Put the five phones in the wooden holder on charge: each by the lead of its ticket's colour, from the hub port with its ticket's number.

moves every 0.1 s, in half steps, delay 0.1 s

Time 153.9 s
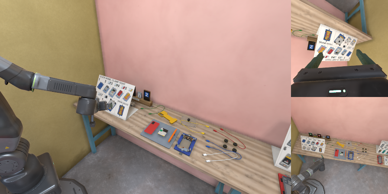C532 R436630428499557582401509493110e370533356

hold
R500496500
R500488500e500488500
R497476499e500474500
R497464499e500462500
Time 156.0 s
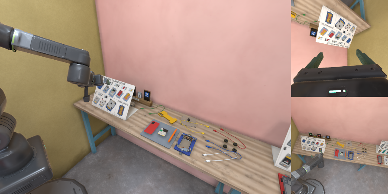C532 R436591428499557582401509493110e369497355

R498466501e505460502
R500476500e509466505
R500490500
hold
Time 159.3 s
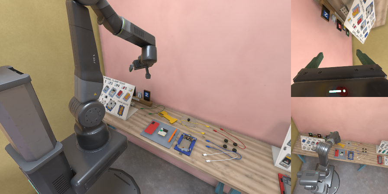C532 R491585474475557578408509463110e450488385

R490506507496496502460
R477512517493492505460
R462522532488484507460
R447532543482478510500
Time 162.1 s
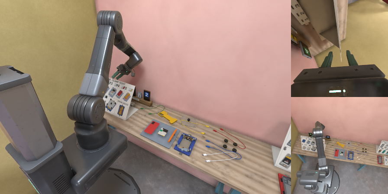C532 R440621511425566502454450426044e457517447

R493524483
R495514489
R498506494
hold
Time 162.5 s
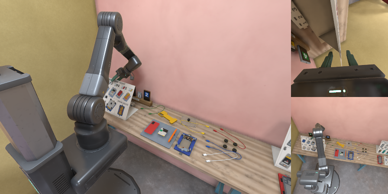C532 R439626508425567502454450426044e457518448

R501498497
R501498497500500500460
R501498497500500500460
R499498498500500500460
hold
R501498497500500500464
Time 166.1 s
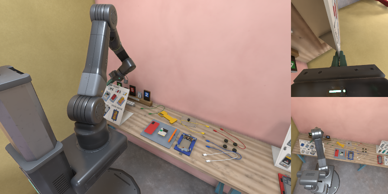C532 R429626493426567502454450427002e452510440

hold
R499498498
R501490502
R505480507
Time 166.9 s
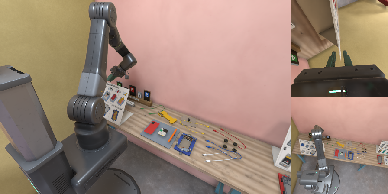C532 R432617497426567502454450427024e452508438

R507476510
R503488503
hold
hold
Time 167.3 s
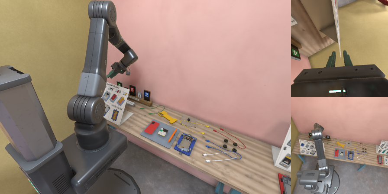C532 R433613500426567502454450427024e452507436

hold
hold
hold
R500498496
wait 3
R508502494502496499516
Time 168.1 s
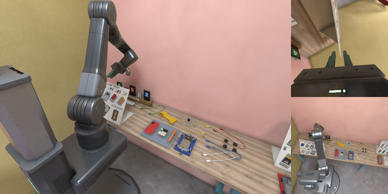C532 R433613499425567502454450427024e452507436

R519504489504490498500
R535508485505480496500
R549512481508472492500
R556514478509466492500
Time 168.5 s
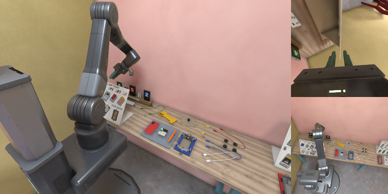C532 R439614497427569495461453420033e454508437

R560514476509464492500
R561516476508464492500
R561516476508464492500
R561516476508462492500
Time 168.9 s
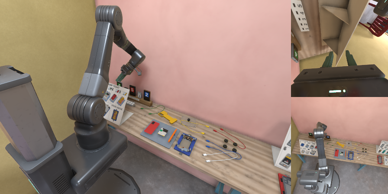C532 R452618492435573482482461410040e458512441

R561514474508462492500
R561516474508464492500
R561516474508464492500
R561514474506462493500
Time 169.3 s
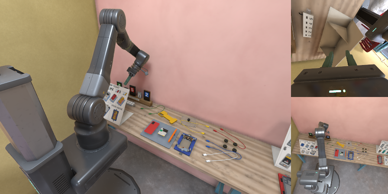C532 R466622487446578469506467406040e461515443

R561514474506462493500
R561516474506464493500
R561516474506464493500
R561516474506462493500
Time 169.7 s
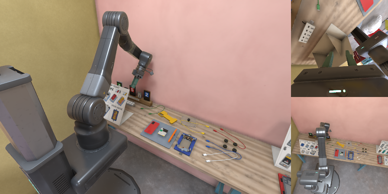C532 R479625482460582459531470410040e464517445

R560516472504462494500
R560516472502462495500
R561516474502462495500
R561514474503462497500
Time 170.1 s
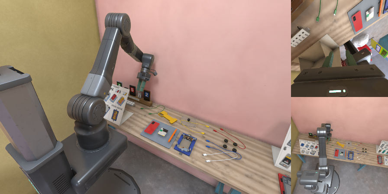C532 R493629476476584452555471421040e467519446

R561514476503462497500
R563514475501462497500
R563516475499462498500
R564516477499462498500
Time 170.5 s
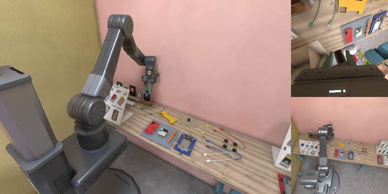C532 R507632471492585449575471440040e470520446

R565516478498462496500
R567514478497462499500
R569514479496462500500
R568514481496462500500
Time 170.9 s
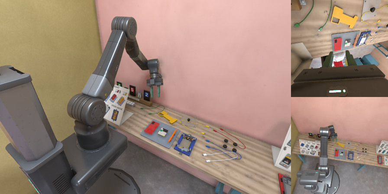C532 R522636467507584447589470465040e474522447

R567516480496462500500
R569516479496462500500
R570514481494462501500
R568514481494462502500
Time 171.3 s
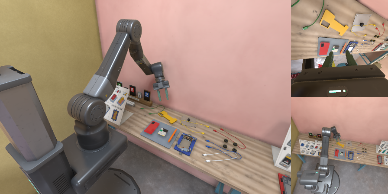C532 R537640462522582448595470493040e480525446

R570516481493464503500
R569514479492464501500
R569514479492462501500
R569514479492462501500
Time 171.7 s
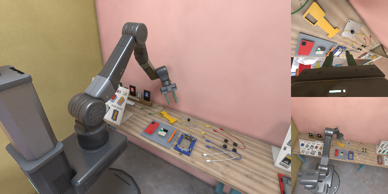C532 R553643458535580451594473521040e487528445

R569516479493464503500
R567516480493464503500
R567514480492462501500
R567514478490462502500
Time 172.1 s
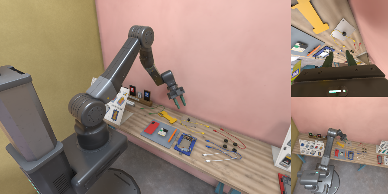C532 R570648453547578458583478552040e497532441

R567516478491464504500
R565518478491464504500
R563518479491462504500
R561518480491462504500
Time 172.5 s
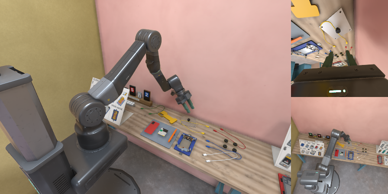C532 R583651449554577465568485572040e504535437

R559520481490464502500
R556524482490464502500
R554526483491464504500
R547528484491466504500
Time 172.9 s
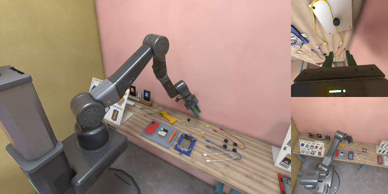C532 R598657445560576477543494590040e515541430

R540526487493468503500
R529518492494476502500
R517510495496486502500
R507504497498494501500
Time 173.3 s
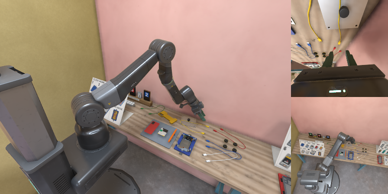C532 R605662443562577484526499596040e520545426

hold
hold
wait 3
R494496502
hold
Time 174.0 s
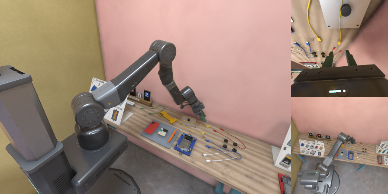C532 R606662443562577484525500597040e521546425

hold
hold
R499504498498500494500
R504512498496500491500
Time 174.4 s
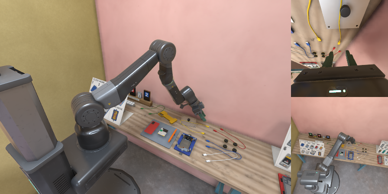C532 R605662443562577484525500597040e520545425

R506524498495502485500
R507530497495504478500
R507526497496502480500
R506516499496500486500
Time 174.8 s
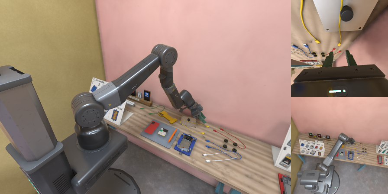C532 R607667443570569481527500596040e524552426

R503506501499500492500
R498502501
hold
hold
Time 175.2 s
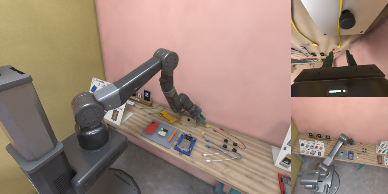C532 R608670443574564479527500596040e525556427

R503502497500500500487
R509508496
R515516494
R518522492501500502500
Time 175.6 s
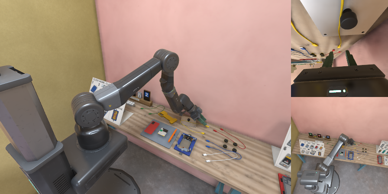C532 R610671442574564479527500596040e527558426

R517524493
R513520494
R509514496
R506508498
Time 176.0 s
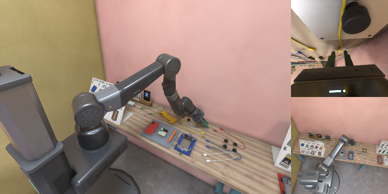C532 R613677441573565480527500596027e529563425

R502502499
hold
R497498499500500500473
hold
hold
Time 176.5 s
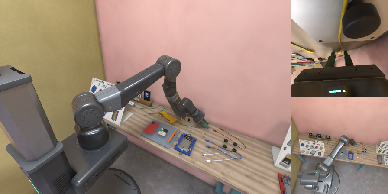C532 R614678441574565480527500596027e529564425

hold
hold
hold
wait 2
R497494499500502500500
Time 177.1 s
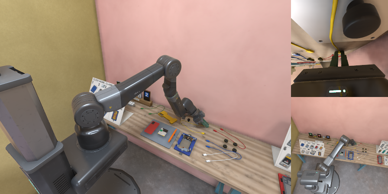C532 R614678441574565480527500596009e529564425

R497486497502502499500
R497476497502502499500
R493468494504504500500
R491458493504506500500
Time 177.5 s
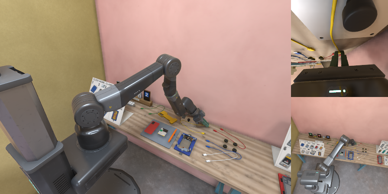C532 R614675440573565479528499596009e529562425

R490450491506506499500
R488438492506508499500
R486430488509510500500
R484422487511510500500
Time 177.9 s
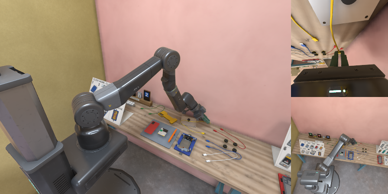C532 R612665439572566479533495594009e525552423

R481414486511510500500
R477404486513512499500
R474398485514512498500
R472396486515512500500
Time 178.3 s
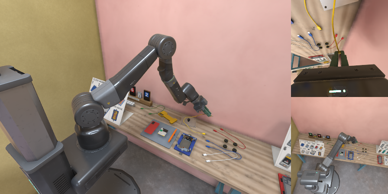C532 R608646436571568479540486591009e517536420

R470396487515514500500
R465398489517514499500
R459402491517514499500
R454406494517514499500
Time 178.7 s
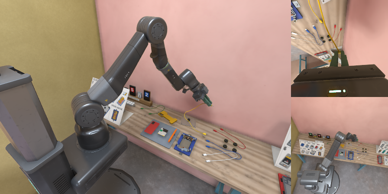C532 R602624433569570481548475584009e504519414

R449410498517514499500
R442414503519512498500
R436420508520512500500
R429426513520512502500
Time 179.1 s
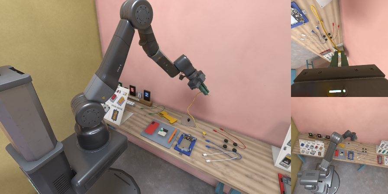C532 R591604433568572484556463574009e489505408

R425434517519514505500
R417444521519512505500
R413452525519512505500
R408458529520512506500
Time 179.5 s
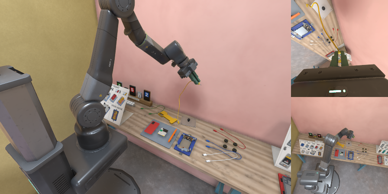C532 R574590437565575489563454562009e472496402

R406466534520510506500
R403474538518510507500
R402480540519510509500
R401486543519508509500
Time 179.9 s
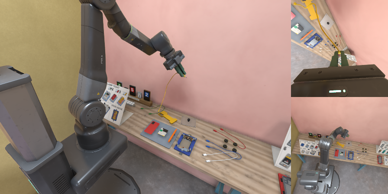C532 R554582444561579496570448549009e457491395

R399490544519508509500
R397494545518508512500
R405496541516506511500
R442498527509504507500
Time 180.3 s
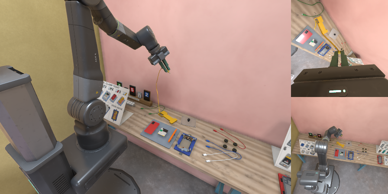C532 R532580453555583504577447537009e448488389

hold
R501500502
hold
hold
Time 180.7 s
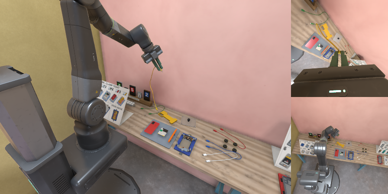C532 R524579457553585506579448533009e445488388

hold
R502500499502500499500
hold
hold
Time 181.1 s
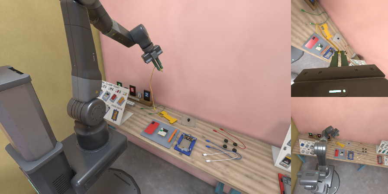C532 R524579457553585506579448533009e445488388

hold
R458500518506502504500
R414500537515506509500
R395498545517506510500
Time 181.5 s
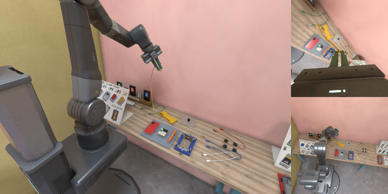C532 R521580458552585508580448531009e445488387

R396500547516506513500
R398502546516506513500
R398502546518506512500
R398502546518506512500
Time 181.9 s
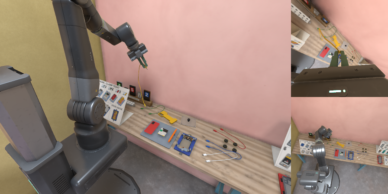C532 R499580469546587516585451521009e441487384

R398502546517506514500
R398502546517506514500
R396502547516506513500
R396502547516506513500
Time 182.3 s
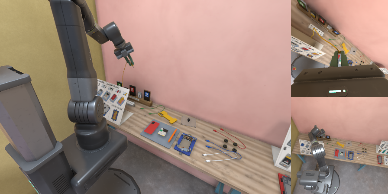C532 R476580479540588526590457510009e439487383

R398502546517504514500
R398502546517504514500
R398502546517506514500
R398504546517506514500
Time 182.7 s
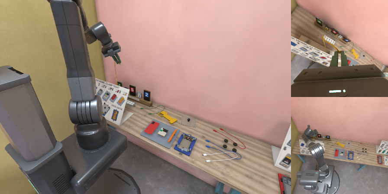C532 R451580490532588536594465501009e435488388

R398504546517506514500
R398506546517506514500
R398506546517506514500
R398508546517506514500
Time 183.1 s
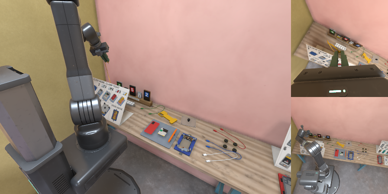C532 R431581499526586544596474493009e432489394

R402512545517506514500
R407512542517506514500
R416512537514506513500
R425512533514506512500
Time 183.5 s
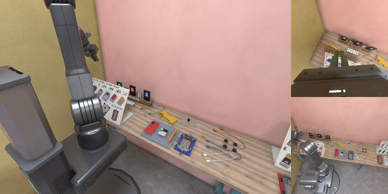C532 R410584509521582553598485485009e424492402

R434512529512504512500
R443512525511502510500
R452510521510502509500
R461508517507504506500
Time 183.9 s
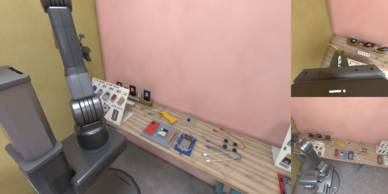C532 R394587516516579560598495481009e417495409

R472506512504502505500
R482506508504500505500
R489502505
R494500502
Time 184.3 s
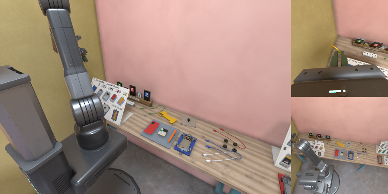C532 R387589519514576563598500479009e413497412

hold
hold
hold
R503500497500502500500
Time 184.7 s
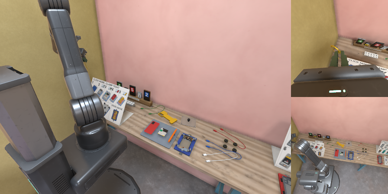C532 R386589519514576563598500479009e413497412

hold
R502498499
hold
hold
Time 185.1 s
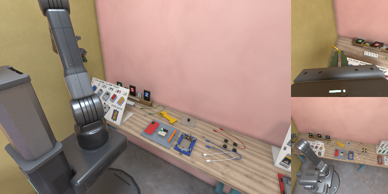C532 R387589519514577563598500478009e413497412

hold
hold
R503508501498498501500
R506518504497494503500
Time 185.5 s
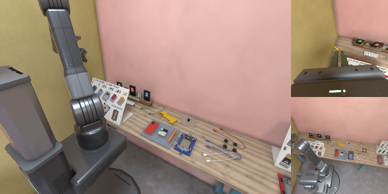C532 R387589519514577563598500478009e413497412

R515532509495490504500
R525544513491486504500
R540556517489484505500
R552564519490482507500
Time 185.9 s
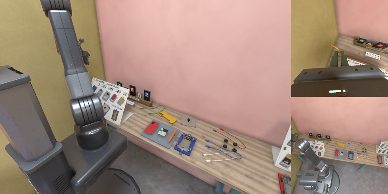C532 R390596522508580560599501485009e414498416

R563562521492480506500
R570556522493482503500
R575550522494484502500
R576548519497484503500
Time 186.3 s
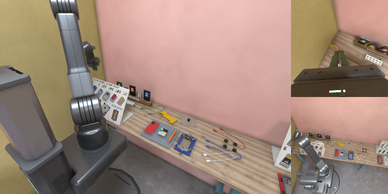C532 R403610527497584555600505499009e418502425

R576544519501486502500
R575542518502488499500
R574542516504488498500
R573542517504488500500
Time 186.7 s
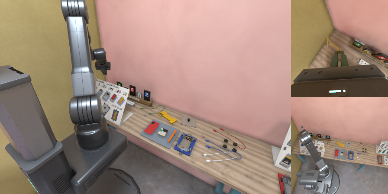C532 R419620531490584554599506509009e425506434

R572542515504490500500
R572540515506490498500
R570540511507490497500
R568540510508490499500
